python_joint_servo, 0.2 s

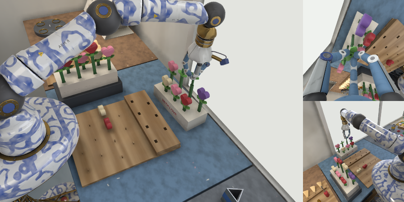R joints -13 66 -57 48 55 87 159, 674 -51 203, -2 10 -99, -99 10 3, 10, tips 0 -19 146, 5 5 146, -10 7 144. Torso joints 588. Base. Camera 129 -568 792, 40 58 -71, 84 -54 4
arm.servo_j([-0.223, 1.158, -0.991, 0.843, 0.965, 1.527, 2.778])
arm.gripper.move(0.010)
arm.move_thumb(0.000, -0.019, 0.146)
arm.move_index(0.005, 0.005, 0.146)
arm.move_middle(-0.010, 0.007, 0.144)
torso.move(0.588)
base.move(0.000, 0.000, 0.000)

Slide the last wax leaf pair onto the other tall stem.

arm.servo_j([-0.228, 1.167, -0.984, 0.863, 0.967, 1.503, 2.768])
arm.gripper.move(0.000)
arm.move_thumb(0.000, -0.014, 0.145)
arm.move_index(0.004, 0.002, 0.145)
arm.move_middle(-0.010, 0.006, 0.144)
